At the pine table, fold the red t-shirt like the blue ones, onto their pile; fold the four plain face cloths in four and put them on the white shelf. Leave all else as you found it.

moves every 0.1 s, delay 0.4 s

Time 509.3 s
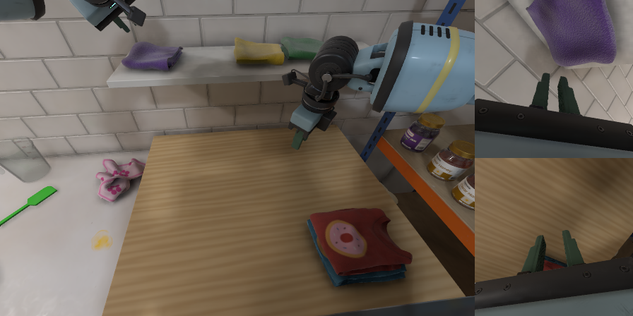C545 R544592353497598519566487574029e608532298 L438534397493560580423547457015e412509282 E494545

L496504512501509512497
L496505512501508512497
L497505512501507511500
L497505511501507510500
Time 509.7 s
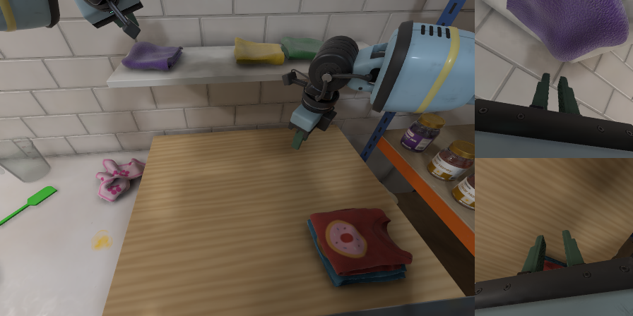C545 R544592353497598519566487574029e608532298 L436536403492557582409529470015e415513286 E494545

L497504510501507510500
L497505510501506510500
L498506509501506509500
L499508506
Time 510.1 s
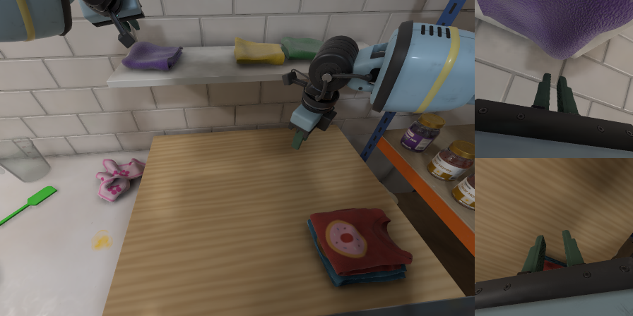C545 R544592353497598519566487574029e608532298 L435538408492555583403514482012e418517288 E494545

L499511502500501502500
L500513501
L499516501e498502500
L499518501
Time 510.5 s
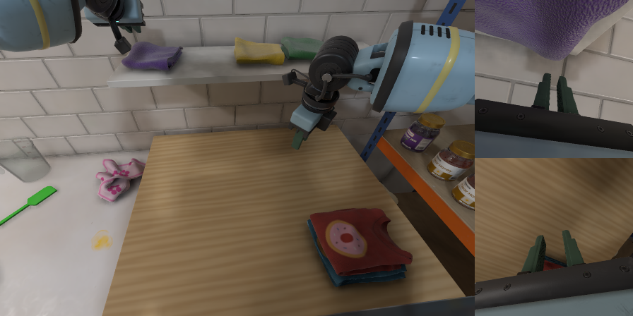C545 R544592353497598519566487574029e608532297 L434541412493552585400501491012e421521291 E494545

L500516501
L500515501
L500512500
L500507500
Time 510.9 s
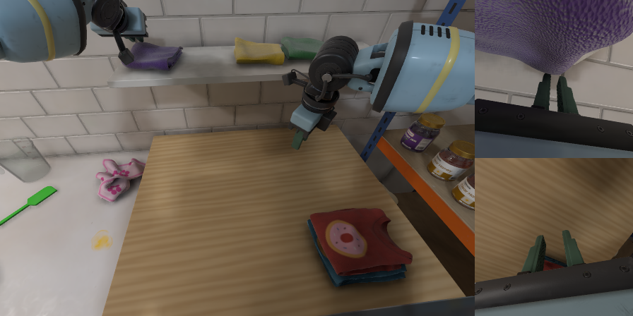C545 R544592353497598519566487574029e608532298 L433547413492552585400499491012e420523291 E494545

L500503500
hold
hold
hold
